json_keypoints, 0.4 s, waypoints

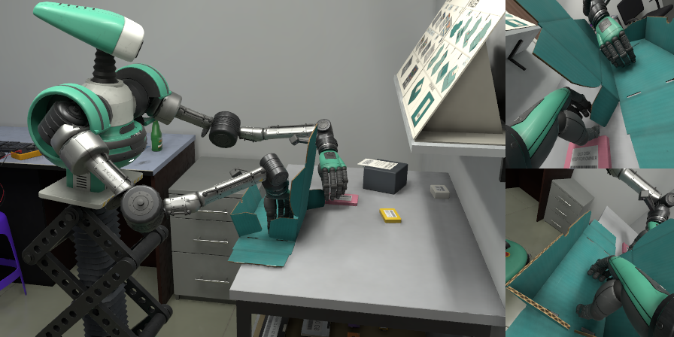R 524 -23 17, -2 0 -100, -3 100 0, 62, tips 15 8 124, 21 85 125, 4 85 125, -13 86 122, -28 88 110. L 645 186 38, 8 -24 -97, -29 92 -26, 26, tips 15 -26 125, 21 -67 126, 4 -67 125, -13 -68 122, -27 -70 109. Base. Camera 824 -1422 636, -24 92 -30, 97 25 -1
{"right": {"points": [527.0, -23.6, 137.3, 525.7, -64.6, 17.2, 523.0, 17.8, 17.4], "thumb": [14.8, 7.8, 124.3], "index": [20.9, 85.4, 125.2], "middle": [4.1, 84.9, 124.9], "ring": [-12.5, 85.9, 121.5], "little": [-27.9, 88.0, 109.5]}, "left": {"points": [634.8, 215.3, 154.3, 638.2, 207.5, 32.4, 651.4, 165.1, 44.1], "thumb": [15.2, -26.2, 124.6], "index": [20.5, -67.1, 125.5], "middle": [4.4, -67.0, 125.1], "ring": [-12.5, -67.9, 121.7], "little": [-27.5, -69.9, 109.2]}, "base": [0.0, 0.0, 0.000]}

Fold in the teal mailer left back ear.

{"right": {"points": [528.0, -22.3, 129.6, 525.7, -67.3, 10.3, 523.3, 19.2, 9.1], "thumb": [14.7, 7.7, 124.3], "index": [21.0, 84.6, 124.9], "middle": [2.2, 92.8, 126.9], "ring": [-12.5, 86.1, 121.5], "little": [-27.7, 87.3, 109.5]}, "left": {"points": [635.9, 216.2, 152.9, 639.4, 208.0, 31.1, 652.7, 165.7, 42.9], "thumb": [15.2, -26.2, 124.7], "index": [20.5, -67.7, 125.6], "middle": [4.3, -67.6, 125.1], "ring": [-12.5, -67.5, 121.7], "little": [-27.6, -70.2, 109.2]}, "base": [0.0, 0.3, 0.000]}
